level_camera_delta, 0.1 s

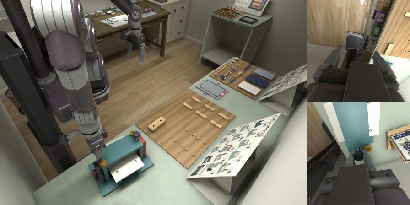R -185 641 386, 0 100 0, 58 0 -82, 28. L -77 531 946, 0 100 0, 70 0 -71, 94. Base. Camera 1679, 3 69 72, 100 -5 0

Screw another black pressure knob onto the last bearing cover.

R502502497499500500490 L501500500
